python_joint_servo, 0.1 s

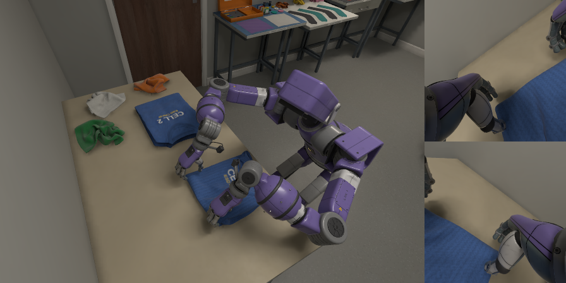R joints 138 36 -90 96 -109 79 -119, 624 -105 870, -9 0 -100, 100 0 -9, 53, tips 15 13 124, 21 81 125, 4 81 125, -13 82 122. L joints 119 34 -63 100 57 -97 58, 608 107 871, -8 0 -100, -100 -3 8, 53, tips 15 -13 124, 21 -81 125, 4 -81 126, -12 -81 122. Torso joints 226. Base. Camera 851 451 1697, -34 -59 -73, -88 48 2
right.servo_j([2.416, 0.634, -1.563, 1.668, -1.901, 1.381, -2.078])
right.gripper.move(0.053)
right.move_thumb(0.015, 0.013, 0.124)
right.move_index(0.021, 0.081, 0.125)
right.move_middle(0.004, 0.081, 0.125)
right.move_ring(-0.013, 0.082, 0.122)
left.servo_j([2.084, 0.590, -1.100, 1.746, 0.991, -1.697, 1.008])
left.gripper.move(0.053)
left.move_thumb(0.015, -0.013, 0.124)
left.move_index(0.021, -0.081, 0.125)
left.move_middle(0.004, -0.081, 0.126)
left.move_ring(-0.012, -0.081, 0.122)
torso.move(0.226)
base.move(0.000, 0.000, 0.000)

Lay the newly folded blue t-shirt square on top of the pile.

right.servo_j([2.411, 0.631, -1.565, 1.662, -1.906, 1.376, -2.079])
right.gripper.move(0.052)
right.move_index(0.021, 0.080, 0.125)
right.move_middle(0.004, 0.079, 0.125)
right.move_ring(-0.013, 0.081, 0.122)
left.servo_j([2.079, 0.586, -1.103, 1.739, 0.984, -1.690, 1.007])
left.gripper.move(0.051)
left.move_thumb(0.015, -0.014, 0.124)
left.move_middle(0.004, -0.079, 0.126)
